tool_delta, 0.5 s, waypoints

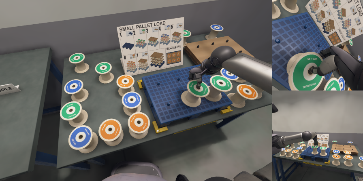R 276 473 360, 15 94 -29, -26 32 91, 18, tips 13 16 105, 17 50 105, 4 45 105, -11 44 102. Base. Camera 634, 0 82 57, 100 0 0

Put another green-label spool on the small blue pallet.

R501503504500500500499t500499500i500500500m500501500r500501500 B500500500
